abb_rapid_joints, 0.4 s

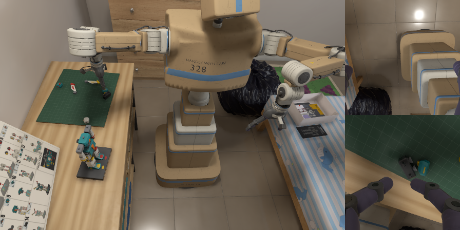R joints 122 48 85 134 61 1 -115, -13 -543 906, -3 -2 -100, -93 -36 4, 22, tips 0 -20 146, 0 18 147. L joints 115 32 -100 117 -84 19 -96, 346 220 995, 0 0 -100, 0 -100 0, 126, tips 0 75 146, 0 -74 147. Torso joints 497. Base. Camera 874 -273 1784, -61 9 -79, 6 100 7
T_ROB_R: MoveAbsJ [122.0,48.0,84.8,134.2,61.3,1.0,-114.8], vmax, fine, tool0;
T_ROB_R: g_MoveTo 21.9;
T_ROB_R: Set_thumb [0.0,-20.4,146.3];
T_ROB_R: Set_index [0.0,18.1,146.9];
T_ROB_L: MoveAbsJ [114.5,32.1,-99.6,116.7,-83.8,18.9,-96.0], vmax, fine, tool0;
T_ROB_L: g_MoveTo 126.1;
T_ROB_L: Set_thumb [0.0,74.6,146.0];
T_ROB_L: Set_index [0.0,-74.0,146.6];
Set_torso [496.9];
Set_base [0.0,0.0,0.0];

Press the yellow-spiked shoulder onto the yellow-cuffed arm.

T_ROB_R: MoveAbsJ [111.1,37.7,100.9,136.1,48.3,-6.8,-73.6], vmax, fine, tool0;
T_ROB_R: g_MoveTo 42.2;
T_ROB_R: Set_thumb [0.0,-29.8,145.9];
T_ROB_R: Set_index [0.0,29.2,146.8];
T_ROB_L: MoveAbsJ [114.5,32.1,-99.5,116.7,-83.8,18.9,-96.0], vmax, fine, tool0;
Set_base [-0.1,-0.1,0.0];
